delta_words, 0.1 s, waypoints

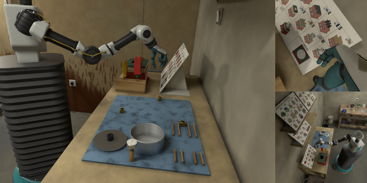R 132 319 1134, 0 100 1, 93 0 37, 30, tips 15 24 125, 24 69 125, 6 69 125, -10 40 66, -21 39 60. Base. Camera 505, 1 40 92, 100 -3 0

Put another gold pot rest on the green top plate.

R left 1 down 7 near 28 tipnear 1 cw 5 open 1t500500500i500500500m500500500r500500500l499500499 B500500500
